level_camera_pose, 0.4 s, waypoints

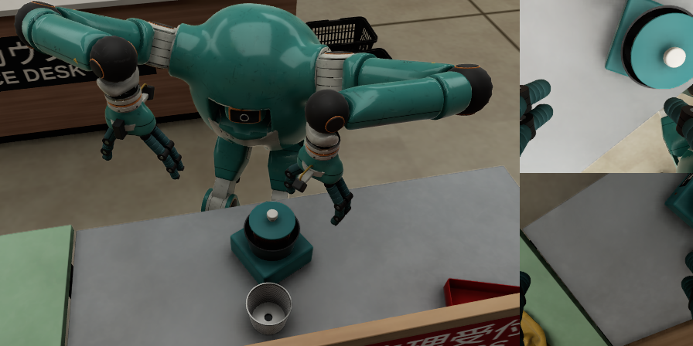R -230 666 632, 0 100 0, 96 0 -27, 126, tips 0 -75 146, 12 74 147, -12 74 147. L 111 737 588, 1 100 0, -78 1 62, 96, tips 0 59 146, 12 -54 147, -12 -54 147. Base. Camera 1696, 0 74 67, 100 0 0
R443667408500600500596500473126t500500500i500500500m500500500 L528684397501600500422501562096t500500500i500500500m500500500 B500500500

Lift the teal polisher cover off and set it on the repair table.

L511691403500600500444500583070t500489500i500517500m500517500
